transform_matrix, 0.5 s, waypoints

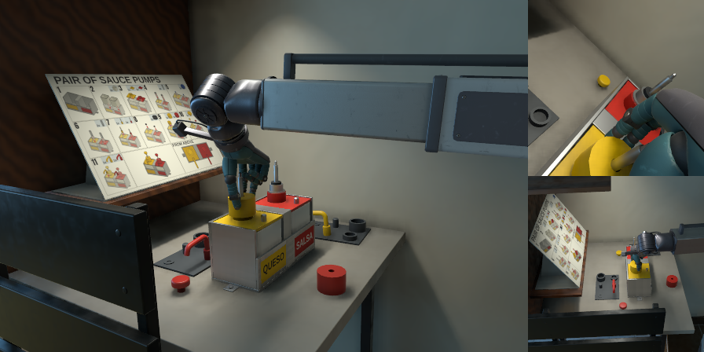R 761 -108 165, 1 0 -100, -1 -100 0, 44, tips 8 16 122, 25 74 123, 7 76 123, -8 28 64, -17 31 57. Base. Camera 386 603 388, 40 -89 -22, -91 -41 -3
matrix: 1.000 -0.009 0.015 0.761 -0.009 -1.000 0.005 -0.108 0.015 -0.005 -1.000 0.165; gripper: 0.044; thumb: 0.008 0.016 0.122; index: 0.025 0.074 0.123; middle: 0.007 0.076 0.123; ring: -0.008 0.028 0.064; little: -0.017 0.031 0.057
base: 0.000 0.000 0.000

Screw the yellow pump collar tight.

matrix: 0.998 0.065 0.021 0.760 0.065 -0.998 0.004 -0.108 0.021 -0.002 -1.000 0.165; gripper: 0.030; thumb: 0.028 0.049 0.111; index: 0.021 0.057 0.120; middle: 0.005 0.059 0.117; ring: -0.008 0.028 0.062; little: -0.016 0.031 0.058
